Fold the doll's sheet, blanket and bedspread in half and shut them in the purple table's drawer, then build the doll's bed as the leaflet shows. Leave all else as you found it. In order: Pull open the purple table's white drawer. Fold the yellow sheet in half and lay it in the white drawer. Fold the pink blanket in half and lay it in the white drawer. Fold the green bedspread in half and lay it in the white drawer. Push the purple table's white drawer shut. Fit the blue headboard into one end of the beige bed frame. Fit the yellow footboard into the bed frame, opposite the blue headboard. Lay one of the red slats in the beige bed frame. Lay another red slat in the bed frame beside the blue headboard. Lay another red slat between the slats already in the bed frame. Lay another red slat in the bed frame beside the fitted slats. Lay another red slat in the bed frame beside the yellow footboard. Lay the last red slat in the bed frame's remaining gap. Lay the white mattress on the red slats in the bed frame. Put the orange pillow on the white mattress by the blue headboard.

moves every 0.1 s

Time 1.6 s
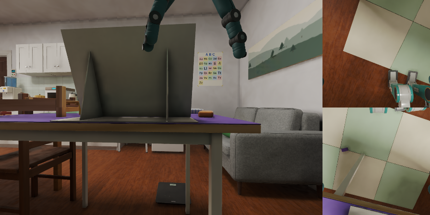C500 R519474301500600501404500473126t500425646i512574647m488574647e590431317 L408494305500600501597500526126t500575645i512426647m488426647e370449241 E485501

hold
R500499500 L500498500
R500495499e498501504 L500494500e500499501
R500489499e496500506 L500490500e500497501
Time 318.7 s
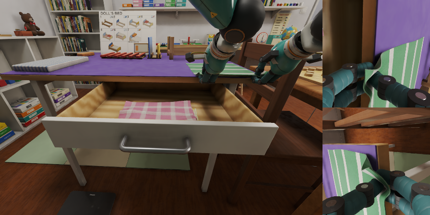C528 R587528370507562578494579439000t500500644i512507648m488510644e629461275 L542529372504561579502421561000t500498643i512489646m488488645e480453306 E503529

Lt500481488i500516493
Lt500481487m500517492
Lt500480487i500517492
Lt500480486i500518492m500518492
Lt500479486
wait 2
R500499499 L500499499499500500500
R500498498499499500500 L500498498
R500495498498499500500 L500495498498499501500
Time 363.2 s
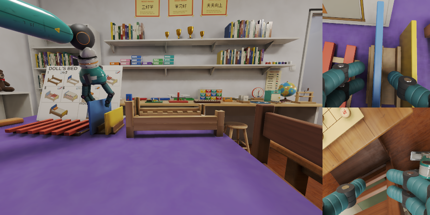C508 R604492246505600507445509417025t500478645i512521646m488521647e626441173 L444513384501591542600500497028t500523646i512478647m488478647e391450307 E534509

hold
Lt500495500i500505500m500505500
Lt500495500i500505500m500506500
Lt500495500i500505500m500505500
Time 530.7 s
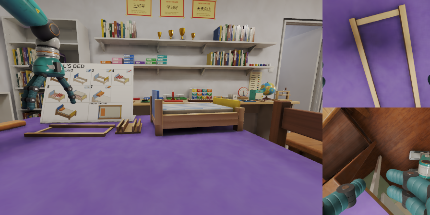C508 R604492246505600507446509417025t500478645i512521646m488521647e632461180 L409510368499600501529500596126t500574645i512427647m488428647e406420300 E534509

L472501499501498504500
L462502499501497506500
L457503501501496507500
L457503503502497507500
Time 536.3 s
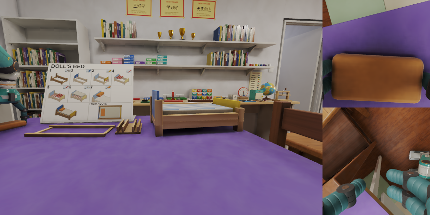C508 R604492246505600507446509417025t500478645i512521646m488521647e632461180 L348534381480598504521500598105t500563646i512441647m488440647e396459316 E534509

hold
Le504497502
hold
hold
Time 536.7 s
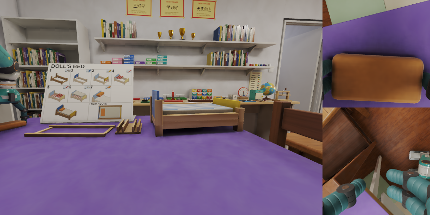C508 R604492246505600507446509417025t500478645i512521646m488521647e632461180 L348534381480598504521500598105t500563646i512441647m488440647e397458317 E534509

L499501499
Le503499502
L500500499
L501497500500500500500
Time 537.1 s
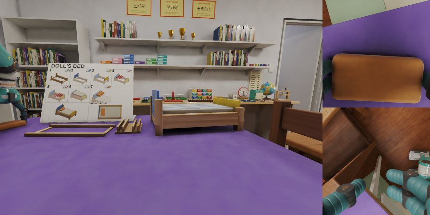C508 R604492246505600507446509417025t500478645i512521646m488521647e632461180 L348533381480598504521500598105t500563646i512441647m488441647e398457318 E534509

L499493498
L500487497
L501482496
L502479496
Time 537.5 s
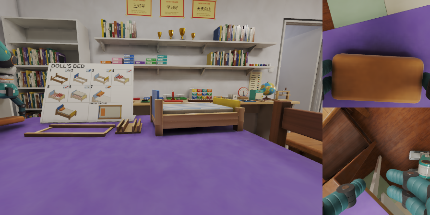C508 R604492246505600507446509417025t500478645i512521646m488521647e632461180 L348527380480598504521500598105t500563646i512441647m488441647e397453315 E534509

L504478494
L510479493500499500500
L518480492500498500500e490482479
L529481492500497500500
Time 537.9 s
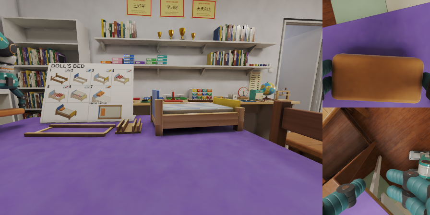C508 R604492246505600507446509417025t500478645i512521646m488521647e632461180 L354518377479598504519500598105t500563646i512441647m488441647e393446308 E534509

L538483492500496500500
L544485492500496500500
L548487494500495500500
L551488496500495500500
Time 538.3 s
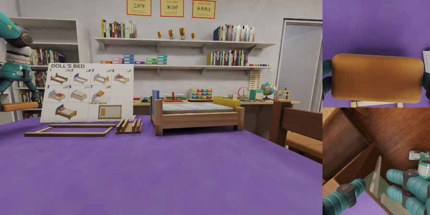C508 R604492246505600507446509417025t500478645i512521646m488521647e632461180 L370513375479598503514499599105t500563646i512441647m488441647e391438300 E534509

L550488498499495499500e500497498
L547488500499496499500e501502503
L545488502500496499500
L543489503500497500500
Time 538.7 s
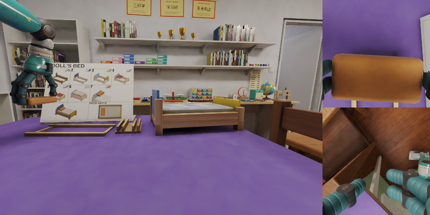C508 R604492246505600507446509417025t500478645i512521646m488521647e632461180 L393506374479598502507499600105t500563646i512441647m488441647e391438300 E534509

L541488504500497500500
L541489504499497500500
L542489504499497499500
L542489504500497499500
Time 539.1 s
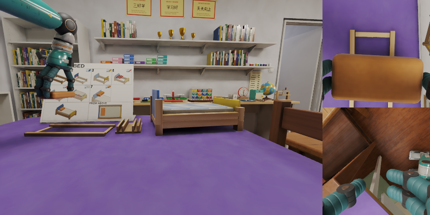C508 R604492246505600507446509417025t500478645i512521646m488521647e632461180 L411501376479598501502500600105t500563646i512441647m488441647e394440306 E534509

L542489504500498500500
L542489504500498500500
L542490505500497500500
L542491504
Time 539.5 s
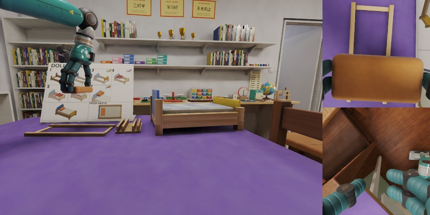C508 R604492246505600507446509417025t500478645i512521646m488521647e632461180 L429497378479598500498499600105t500563646i512441647m488441647e399445315 E534509

L543491504500498500500
L543490504500497500500e524510525
L543491504499497500500
L543491504500498500500
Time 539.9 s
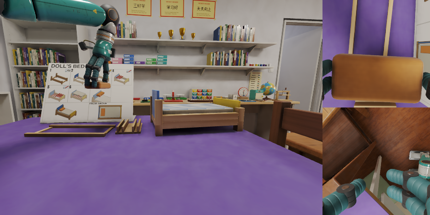C508 R604492246505600507446509417025t500478645i512521646m488521647e632461180 L448493380479598499495500600105t500563646i512441647m488441647e409451325 E534509

L543493504500498500500
L542493504500497500500e532503519
L543494504e533497516
L543494504500498500500e535492514
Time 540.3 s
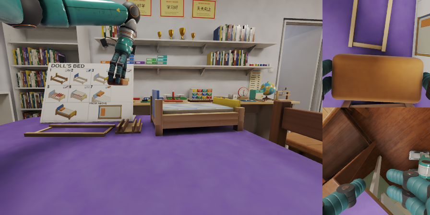C508 R604492246505600507446509417025t500478645i512521646m488521647e632461180 L464490381479598498492500600105t500563646i512441647m488441647e422452334 E534509

L544494505500497500500e536489511
L545494507500497500500e540486509
L546494508500497499500e543483507
L546495508500497499500e545483504
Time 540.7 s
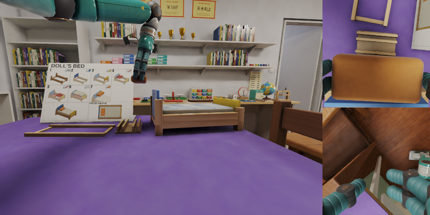C508 R604492246505600507446509417025t500478645i512521646m488521647e632461180 L486487384479598496487501599105t500563646i512441647m488441647e440446338 E534509

L544495509501497499500e546485502
L541497509501497500500e546492500
L539499508
L535507507
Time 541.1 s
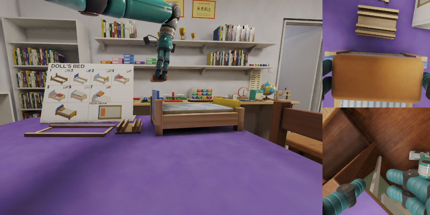C508 R604492246505600507446509417025t500478645i512521646m488521647e632461180 L503486388479598496483500599105t500563646i512441647m488441647e460443339 E534509

L531517506
L523529504
L515536502
L506534501
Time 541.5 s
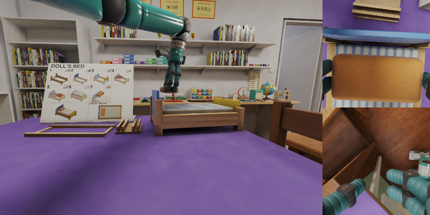C508 R604492246505600507446509417025t500478645i512521646m488521647e632461180 L511497389479598496483500599105t500563646i512441647m488441647e471448339 E534509

L501529501
L499523500
L499518500
L499512500
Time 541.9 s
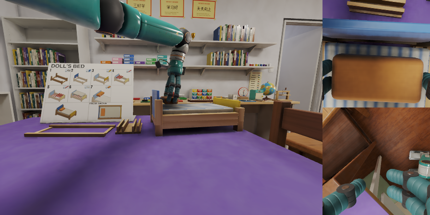C508 R604492246505600507446509417025t500478645i512521646m488521647e632461180 L512508390479598496484500599105t500563646i512441647m488441647e469453340 E534509

L499507500
hold
hold
L500500500
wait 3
L499501500500499500500
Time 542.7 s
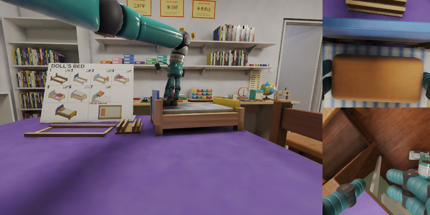C508 R604492246505600507446509417025t500478645i512521646m488521647e632461180 L511510390480598496483500599105t500563646i512441647m488441647e469454340 E534509

L499503500499499499500
L499504500
L500504500
L500504500
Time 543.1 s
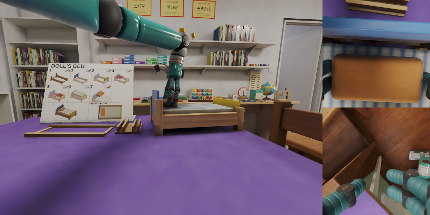C508 R604492246505600507446509417025t500478645i512521646m488521647e632461180 L511511389480598495483501598105t500563646i512441647m488441647e468455341 E534509

L500505500
L500500500
hold
hold
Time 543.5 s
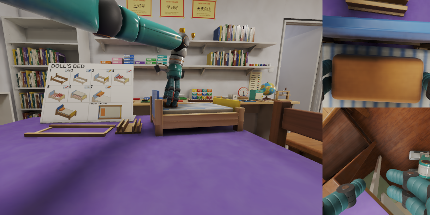C508 R604492246505600507446509417025t500478645i512521646m488521647e632461180 L511511390480598496483501598105t500563646i512441647m488441647e468455341 E534509

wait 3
Lt500487502i500509501m500508501
Lt500494501i500504500m500504500
Lt500501500i500499500m500499500
Lt500502500i500498500m500498500
Lt500503500i500497500m500497500
Lt500504500i500496500m500496500
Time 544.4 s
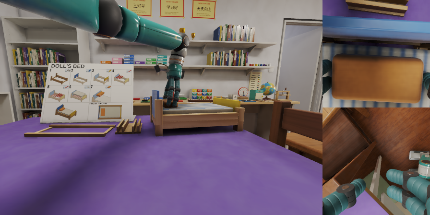C508 R604492246505600507446509417025t500478645i512521646m488521647e632461180 L511511389480598496483501598111t500566646i512438647m488438647e468455341 E534509

Lt500506500i500494500m500495500
Lt500504500m500495500
Li500496500m500496500
hold
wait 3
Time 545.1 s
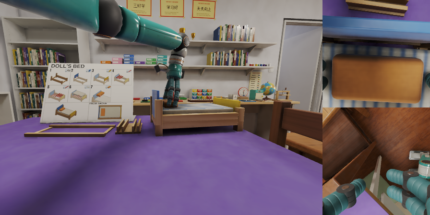C508 R604492246505600507446509417025t500478645i512521646m488521647e632461180 L511511389480598495483501598122t500571646i512431647m488431647e468455341 E534509

L500491500
L501482500
L502475500
L502473499
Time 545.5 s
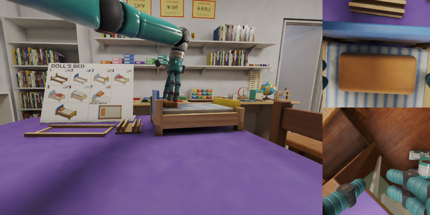C508 R604492246505600507446509417025t500478645i512521646m488521647e632461180 L512505390481598496483501598122t500571646i512431647m488431647e469452340 E534509

L504471499
L505471499
L506475498
L505480498
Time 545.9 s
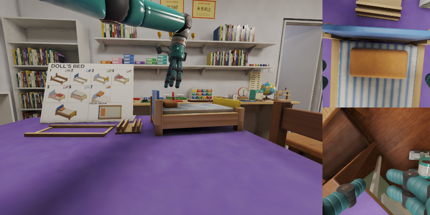C508 R604492246505600507446509417025t500478645i512521646m488521647e632461180 L513494389481598495483501598122t500571646i512431647m488431647e474447338 E534509

L504488499
hold
hold
hold
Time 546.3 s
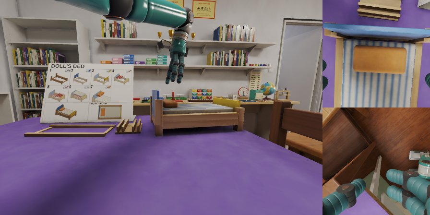C508 R604492246505600507446509417025t500478645i512521646m488521647e632461180 L514490389480598496483501598122t500571646i512431647m488431647e476446337 E534509

Rt500491500i500509500m500509499 L497499495501501500500t500501500i500498500m500499500
Rt500483500i500517500m500517499 L494498489501503500500
Rt500476500i500525500m500525499 L487495480500505499500i500499500m500499500
Rt500479500i500521500m500521500 L482493471500507499500e453487502
